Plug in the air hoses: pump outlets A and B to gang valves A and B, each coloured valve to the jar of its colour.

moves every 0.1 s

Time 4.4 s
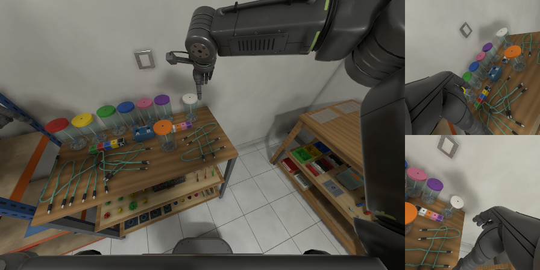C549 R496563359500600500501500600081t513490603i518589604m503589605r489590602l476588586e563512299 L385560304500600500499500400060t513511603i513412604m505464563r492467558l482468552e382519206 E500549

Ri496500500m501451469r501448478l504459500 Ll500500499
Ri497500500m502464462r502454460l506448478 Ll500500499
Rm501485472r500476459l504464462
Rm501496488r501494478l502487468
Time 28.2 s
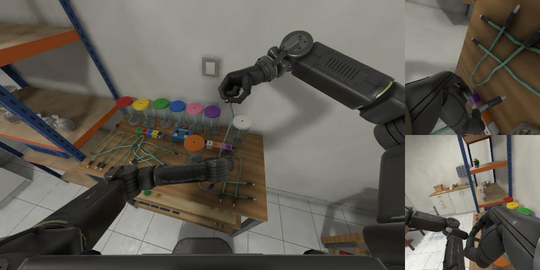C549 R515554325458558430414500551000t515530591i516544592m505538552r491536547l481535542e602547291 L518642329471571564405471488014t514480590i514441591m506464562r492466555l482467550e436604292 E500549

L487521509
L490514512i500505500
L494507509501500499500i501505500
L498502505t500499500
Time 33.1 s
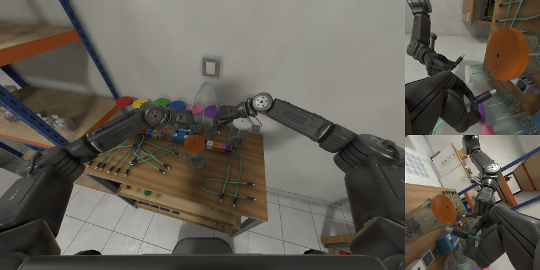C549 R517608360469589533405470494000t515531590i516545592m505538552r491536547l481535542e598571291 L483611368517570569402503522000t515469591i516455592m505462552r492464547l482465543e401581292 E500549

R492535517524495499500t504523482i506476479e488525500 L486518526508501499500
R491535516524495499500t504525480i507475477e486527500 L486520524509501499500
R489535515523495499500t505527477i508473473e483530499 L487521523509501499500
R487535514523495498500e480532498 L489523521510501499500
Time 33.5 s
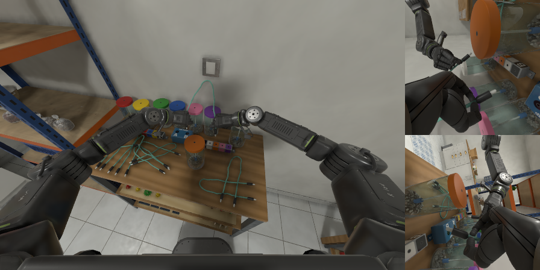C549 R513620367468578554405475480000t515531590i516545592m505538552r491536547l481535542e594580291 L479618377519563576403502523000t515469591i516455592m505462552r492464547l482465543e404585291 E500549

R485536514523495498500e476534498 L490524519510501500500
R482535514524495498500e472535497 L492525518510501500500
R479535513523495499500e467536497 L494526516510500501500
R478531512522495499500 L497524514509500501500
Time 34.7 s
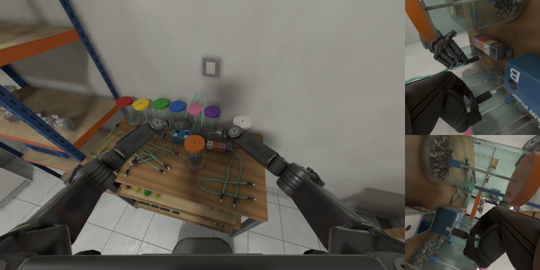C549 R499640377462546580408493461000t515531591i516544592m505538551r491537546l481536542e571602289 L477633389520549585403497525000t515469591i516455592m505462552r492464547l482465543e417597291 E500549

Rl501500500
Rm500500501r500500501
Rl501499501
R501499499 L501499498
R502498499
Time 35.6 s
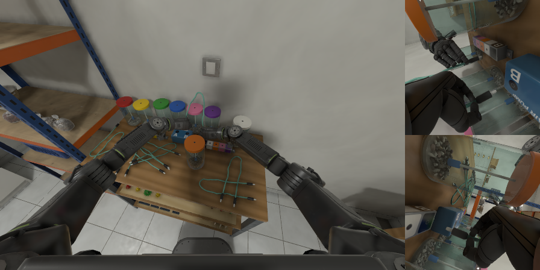C549 R499640377462546580408493461000t515530591i516544592m505538552r491537547l482535542e572602289 L477633389520549585403497525000t515469591i516455592m505462552r492464547l482465543e417597291 E500549

hold
R500503499501500500500 L500502499502500500500
R501508498 L500507499504500499500
R501515498502500500500 L500514500506500499500
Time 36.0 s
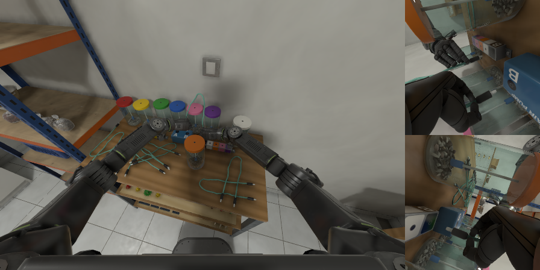C549 R499642377462545581408493461000t515530591i516544592m505538552r491537547l482535542e571602289 L477635389521546586403497525000t515469591i516455592m505462552r492464547l482465543e417598291 E500549

R500518498 L500518500507500499500
R500516498502500500500 L501518499
R500512498 L500515498
R500507498 L500509498
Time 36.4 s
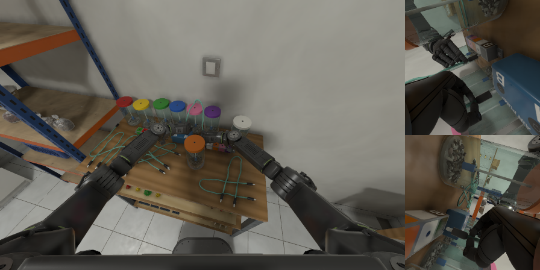C549 R499647377462544581408494461000t515530591i516544592m505538552r491537547l482535542e567605288 L477641389521542588403497525000t515469591i516455592m505462552r492464547l482465543e422602289 E500549

L500503498501500500500
hold
hold
L501499499
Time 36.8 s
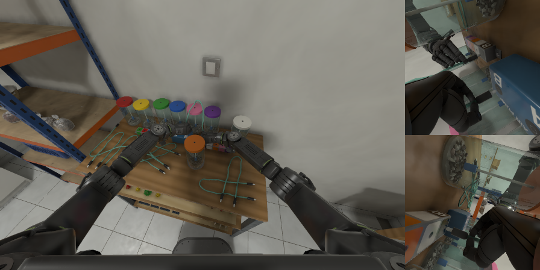C549 R499648377462544581408494461000t515530591i516544592m505538552r491537547l482535542e567606288 L477641389521541589403497525000t515469591i516455592m505462552r492464547l482465543e422603289 E500549

hold
hold
R500499500 L500499498
R500500501 L500500498
R500502500 L500503498
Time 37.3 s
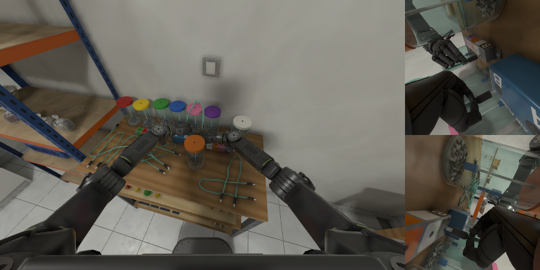C549 R499648378462544581408494461000t515530591i516544592m505538552r491537547l482535542e566606288 L477641389521541589403496525000t515469591i516455592m505462552r492464547l482465543e422603289 E500549

R500504499 L500504499
R501506499 L500505499
R501506499 L500505499
L500504498
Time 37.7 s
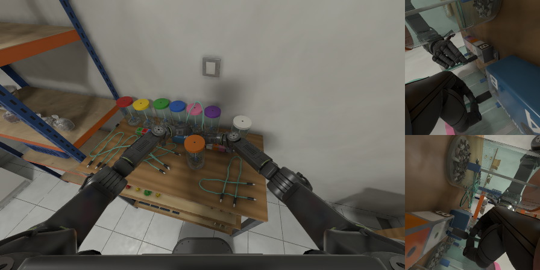C549 R499649378462544581408494461000t515530591i516544592m505538552r491537547l482535542e564606288 L477643389521541589403497525000t515469591i516455592m505462552r492464547l482465543e424604289 E500549

Rt502517490i504483488r500499500
Rt503520488i505481485
Rt503522485i505479482
Rt504524482i506477479
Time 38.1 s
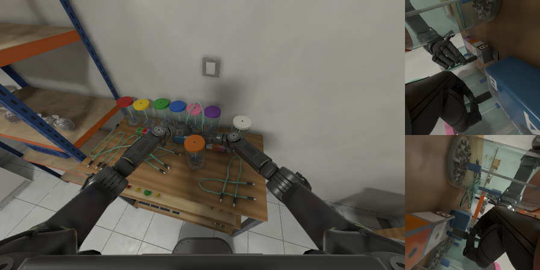C549 R499650378462544582408494461000t515530591i516544592m505538552r491536547l482535542e564606289 L477644390521541589403497524000t515469591i516455592m505462552r492464547l482465543e424604289 E500549

Rt504526479i507475476
Rt504528477i507474474
Rt505528476i508474473
hold
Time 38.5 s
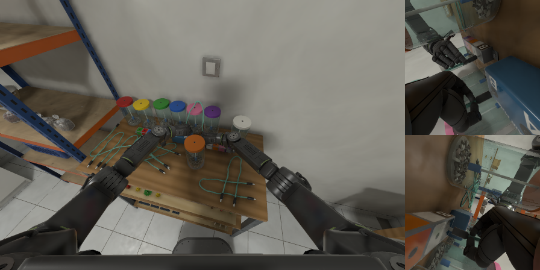C549 R499650378462544582408494461000t515531590i516545592m505538552r491536547l482535542e564606289 L477644390521541589403497524000t515469591i516455592m505462552r492464547l482465543e424604289 E500549

R500501498
R501502497t505527477 L500502500
R501510498 L500509501
R501519500 L500519501i506523480
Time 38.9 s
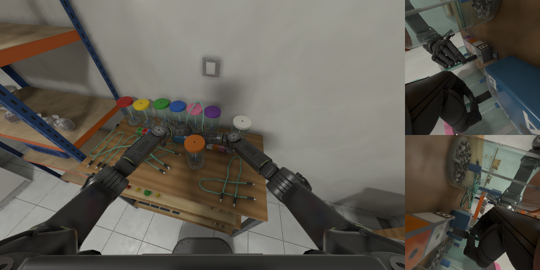C549 R500650378462544582408494461000t515532590i516546592m505538552r491536547l482535542e564606288 L477644390521541589403497525000t515469591i516455592m505462552r492464547l482465543e425604290 E500549

R500520500 L500519501
hold
R501508499i508471474 L499506501
R500498499e511499498 L500498500e490498498
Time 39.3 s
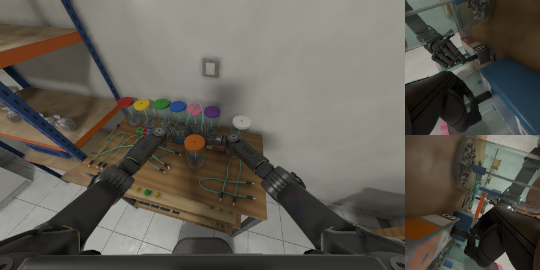C549 R499653380462543582408494461000t515533590i516547591m505538552r491536547l482535542e560606291 L477646392521540589403497525000t515469591i516455592m505462552r492464547l482465543e428604293 E500549

R500496499 L500496499
L500496499
R500496498
Rt505525479i508472475
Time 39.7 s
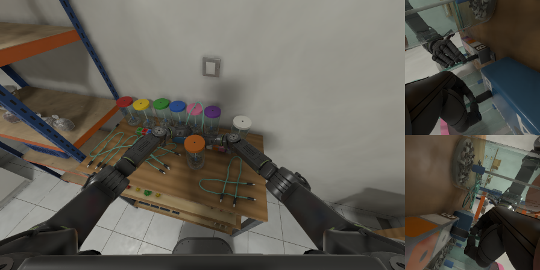C549 R500652378462544581408494461000t515533590i516546591m505538552r491536547l482535542e564606288 L477646389521541589403496525000t515469591i516455592m505462552r492464547l482465543e425604289 E500549

Rt504522483i506474480r500501499
Rt504523482i507474479
Rt504524480i507473477
Rt505526477i508472473
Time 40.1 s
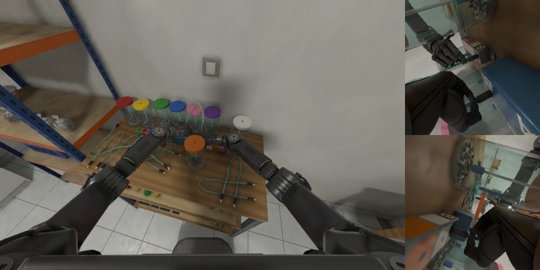C549 R500652377462544581408494461000t515532590i516546592m505538552r492537546l482535542e564606287 L477646389521541589403497525000t515469591i516455592m505462552r492464547l482465543e425604289 E500549

hold
hold
Rt504522482i506476479m500499502r500499501l500500501 Lt503480486i505519484m500500501r500500501l500501501
R500499498t501509493i502491492m500499504r500498504l501498502 Lt501493495i502505494m500500503r500501503l500500502
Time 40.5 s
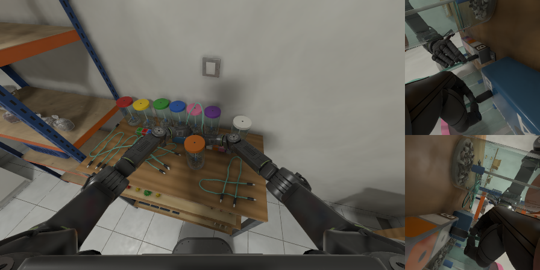C549 R500652377462544581408494461000t515532590i516546592m505538553r492536547l482535543e564606287 L477646389521541589403497525000t515469591i516455592m505462552r492464547l482465543e425604289 E500549

Rt499493500i499508499m500499508r500499505l501499504 Lt499507500i499490499m500503506r500502507l501502506
Rt499487502i498514500m500501506r500499505l501499506 Lt499512501i498486500m500501506r500501504l500501503
Rt498485502i496515500m500500505l500499505 Lt498514502i497485501m500500505r500500502l500501502
Rt499492500i498508500m500499503 L500499497t499507500i498493500m500499505r500500502l500500501
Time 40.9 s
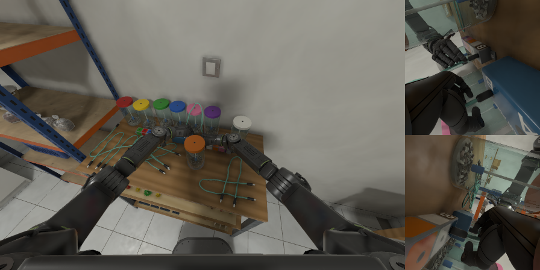C549 R500652377462544582408494461014t514521592i514558591m505538560r492535553l482533548e564606288 L477645389521541589403497525014t514479591i515442592m505463559r492466552l482466547e425604289 E500549

R504499496t500498499i500501500r500500502 L499499494t500501499m500500503
R508498494t500501499l500500501 L498498490i500501500l500500501
R515498489 L496498482r500500502l500500501
R523497484r500499501 L494497473
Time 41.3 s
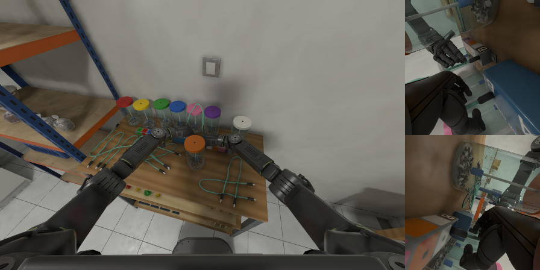C549 R502652376462544581408494461016t514519590i514559591m505536562r492535554l482533550e567607286 L476645387521541589403497524016t514480590i514441592m505463562r492466555l482467549e422605287 E500549

R530497476 L487495466496500498500
R535498468500500500500 L479492464490499496500l501501501
R542498463499500499500e549500470 L470488463485498494500e454486480
R549497461499499498500e551494469 L463484461481498492500e451479480
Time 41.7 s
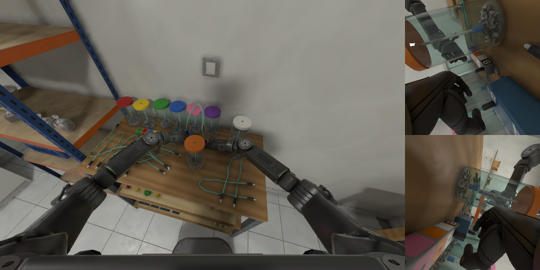C549 R513651367463544582408494461015t514520590i514559591m505536562r492534555l482533550e581608277 L470643376521548585403502523016t514480590i514441592m505463562r492466556l482467550e408604279 E500549

R555497462498498497500e551488469 L461482459479497492500
R558496464497498496500 L462481457477497492500
R560496466497498495500 L468481456477496493500
R562495468497497494500 L474482456477496494500
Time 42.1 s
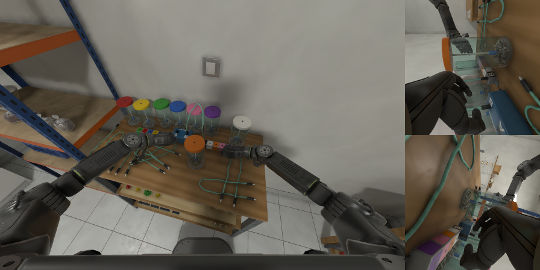C549 R533650354464549580408497460015t514520590i514559591m505536562r492534555l482533550e599604266 L457637361523566571403516517016t514480590i514441592m505463562r492466556l482467550e391594271 E500549

R562495470496497494500 L483483455477494494500
R563495471496497493500e534472476 L491485455477493495500
R562494471496497493500e532469477 L501487455477493495500
R562494470496497492500 L510489456478492495500
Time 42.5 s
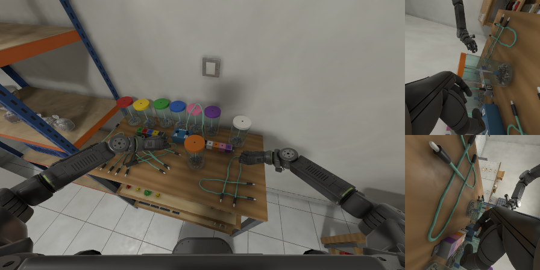C549 R554649344465555576410503457015t514520590i514559591m505536562r492534555l482533550e611595257 L453633346522582553403524504016t514480590i514441592m505463562r492466556l482467550e381585265 E500549

R562494469496497491500 L520492457478491496500
R562494469496497491500 L528494459479489496500
R558494471496497491500 L537497461479488496500
R551495474496497492500 L543500463480487496500
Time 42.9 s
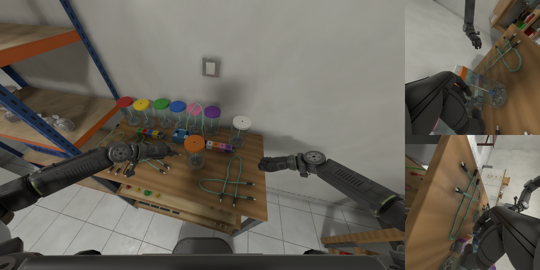C549 R574647333469562572412510454015t514520590i514559591m505536562r492534555l482533550e619584249 L461631331521592534405527485016t514480590i514441592m505463562r492466556l482467550e378580264 E500549

R542496479497498493500 L550503466480486497500
R534497484497499495500 L555505468481485497500
R523497490 L558507473483484496500
R512499494499499498500 L560509477484483496500
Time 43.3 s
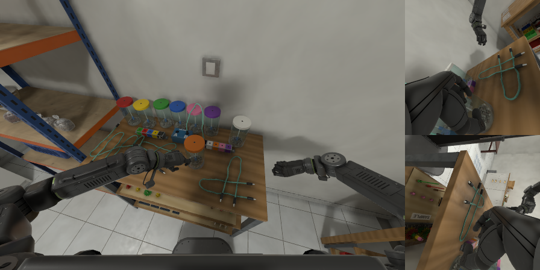C549 R587646327471566569414513452015t514520590i514559591m505536562r492534555l482533550e622577245 L479633319520597516410524464016t514480590i514441592m505463562r492466556l482467550e385589268 E500549

L561511480485482496500
L563513483486481496500
L563515486487481496500
L563517489488481495500
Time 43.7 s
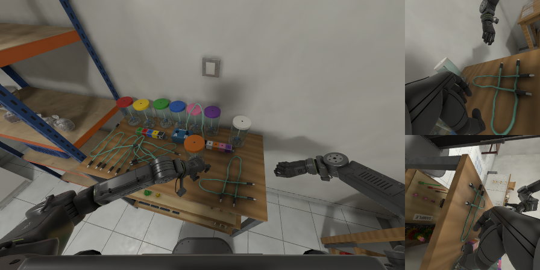C549 R588646326472567569414514451015t514520590i514559591m505536562r492534555l482533550e622576245 L498637313521598504419520444016t514480590i514441592m505463562r492466556l482467550e403607271 E500549

L562519493488481495500
L561521495488480495500e567534493
L559522498489480494500e566528490
L556523501490479494500e564523487
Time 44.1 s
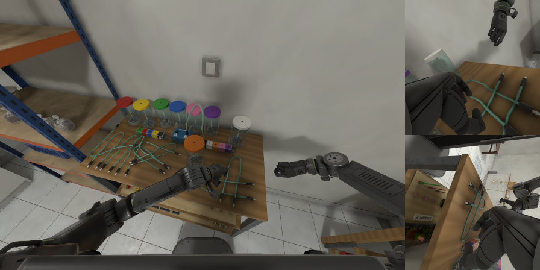C549 R588646326472567569414514451015t514520590i514559591m505536562r492534555l482533550e622576245 L522645311528596495438513423016t514480590i514441592m505463562r492466556l482467550e425619269 E500549

L551524504490479493500
L547524506491479493500
L541524508491480492500
L535524509492480492500e544504487
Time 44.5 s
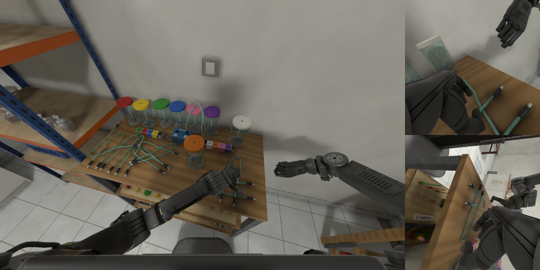C549 R588646327472567569414514451015t514520590i514559591m505536562r492534555l482533550e622576245 L539653313537592491460507409016t514480590i514441592m505463562r492466556l482467550e445625263 E500549

Re500498502 L526522508492481492500e532500494
L518519507493483492500e521498499
L510514505495486493500e512498501
L504510503496489495500e507499501
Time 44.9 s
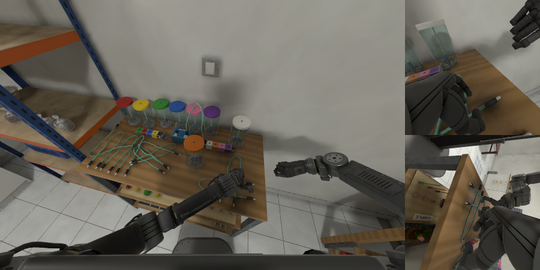C549 R587646327472567569414514451015t514520590i514559591m505536562r492534555l482533550e622576245 L547660315547588492480501402016t514480590i514441592m505463562r492466556l482467550e454625262 E500549

L501506501498493497500e503499501
hold
hold
hold
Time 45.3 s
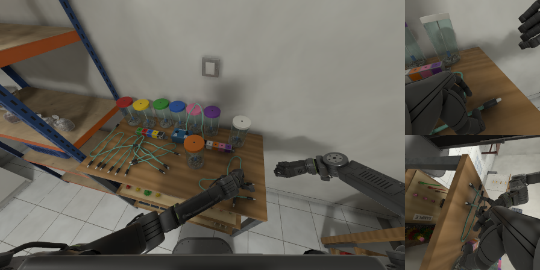C549 R587646327471567569414514451015t514520590i514559591m505536562r492534555l482533550e622576245 L548661316550586493486500401016t514480590i514441592m505463562r492466556l482467550e455624262 E500549

hold
hold
hold
R498499499 L498499500
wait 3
L502500497500498504500t500499500i500501500e506498504
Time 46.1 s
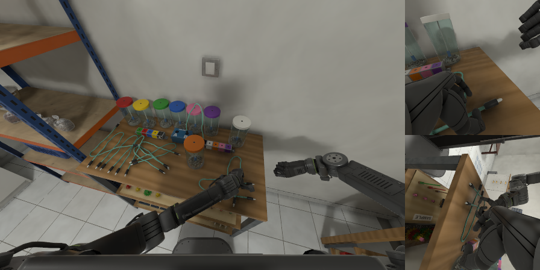C549 R587646327471567569414514451015t514520590i514559591m505536562r492534555l482533550e622576245 L548661316550587493486500401015t514480590i514441592m505463562r492466556l482467550e454624262 E500549

L504501495501495508500t500495500i500505500e511495508
R499499499 L506502493501494511500e516492512
L507503492501494511500i501505500e517491514
L504507494501496508500i501505500e511491515
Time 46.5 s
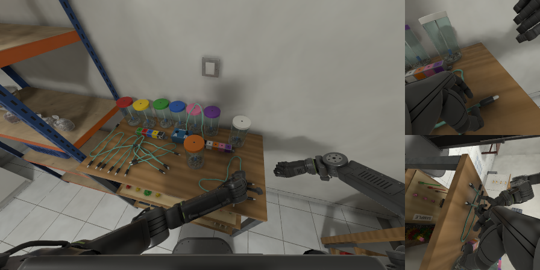C549 R587646327471567569414514451015t514520590i514559591m505536562r492534555l482533550e622576245 L550663314539592497493500400008t514475590i515446592m505463562r492466556l482467550e458622265 E500549

L500511497i501505500e505493514
L498510499500499502500t500498500i500505500e501495510
Lt500497500i500505500
Lt500497500i500505500
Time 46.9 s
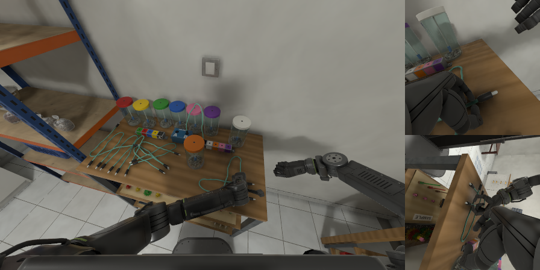C549 R587646327472567569414514451015t514520590i514559591m505536562r492534555l482533550e622576245 L550666314537593498494500400003t514473590i515452592m505464562r492466556l482467550e459621268 E500549

Lt501497500i501505500
Lt501497500i501505499
Lt500496500
Lt500496500
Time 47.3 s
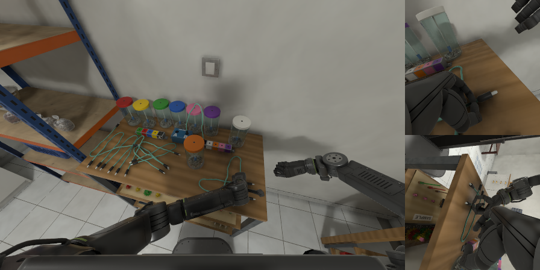C549 R587646327471567569414514451015t514520590i514559591m505536562r492534555l482533550e622576245 L550666314537593498494500400000t515469590i516457591m505464562r492466556l482467550e459621269 E500549

Lt500496500
Lt500496500
Lt500495500
Lt500499499i500502499r500500499
Lt500498498i500504498m500500498r500500498l500499499
L499499500500501499500t500500498i500502498l500500499
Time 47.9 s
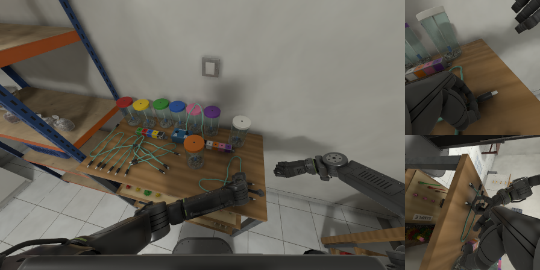C549 R587646327471567569414514451015t514520590i514559591m505536562r492534555l482533550e622576245 L550666314537593498494500400000t514467591i516457592m505464562r492466555l482467550e459621269 E500549

L498498501500502497500t500505500i499494500m500500499r500500499e494498506
L498496503500503494500t500511500i498486500m500500502r500500501l500500501e489496512
L498495505499505491500t500513502i498485501e485496514
L498495505499505490500t500509501e485497511
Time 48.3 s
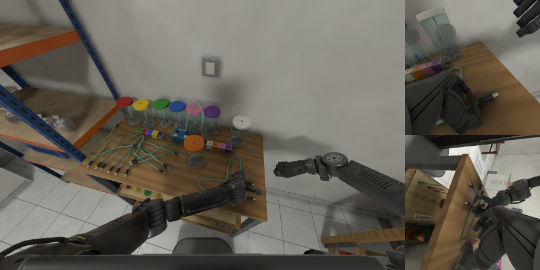C549 R587646327471567569414514451015t514520590i514559591m505536562r492534555l482533550e622576245 L550665315542591496491500400009t514476591i515446591m505464562r492466555l482467550e456620272 E500549

L498495504499504491500t500504500
R499499499 L498497502500503494500
hold
hold
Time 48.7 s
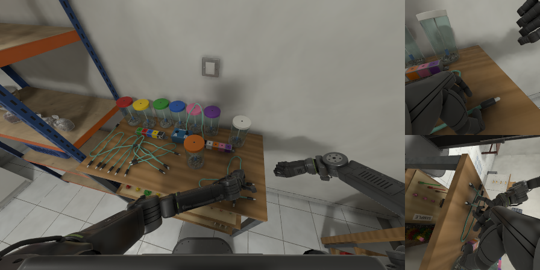C549 R587646327471567569414514451015t514520590i514559591m505536562r492534555l482533550e622576245 L550664316549587494487500401015t514480591i514441592m505463562r492466555l482467550e453619273 E500549

hold
hold
L502504499t501495500i501505500
L505510498500500499500e507497503
L505515498t500496500i500505500e507494507
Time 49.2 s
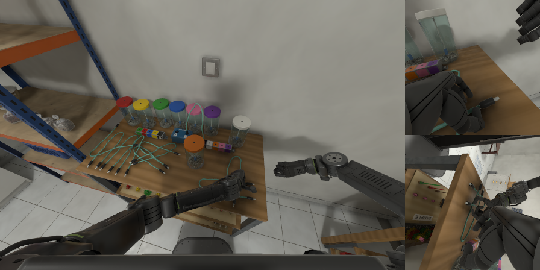C549 R587646327471567569414514451015t514520590i514559591m505536562r492534555l482533550e622576245 L551665316549587493486500401010t515477591i515445592m505463562r492466555l482467550e453619273 E500549

L503516499t500498500i501505500e505493510
L500511499i501505500
Lt500498500i501506500
Lt500497500i500505500
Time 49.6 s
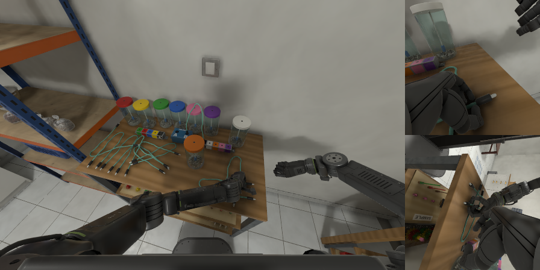C549 R587646327471567569414514451015t514520590i514559591m505536562r492534555l482533550e622576245 L552669316550587494486501401004t515474591i516451592m505464562r492466555l482467550e454618276 E500549

L499503499499500500500t500497500i500505500
Lt500497499i501505499
Lt500496500i501505499
Lt500495499i500500499
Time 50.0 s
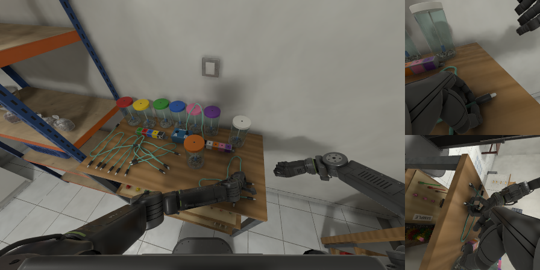C549 R587646327471567569414514451015t514520590i514559591m505536562r492534555l482533550e622576246 L552669317549587494486500401000t515472591i516455592m505464562r492466555l482467550e455617276 E500549

Lt501494497i501507496
Lt503482489i504517487m500500498r500500499l500500498
Lt504474480i506525477m500500497r500500498
Lt505472477i507525474r500500498l501500498
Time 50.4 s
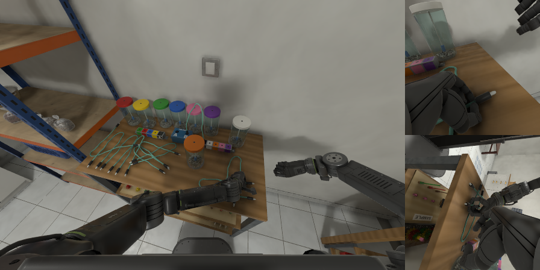C549 R587646327471567569414514451015t514520590i514559591m505536562r492534555l482533550e622576246 L552669317549587494486500401000t514470590i516456592m505463561r492466554l482467549e455617276 E500549

Lt505473479i507525475m500500497r500500498l501500498
Lr500500498
Lt505474479m500500497r500500498l500500498
L498493498r500500498l500500498
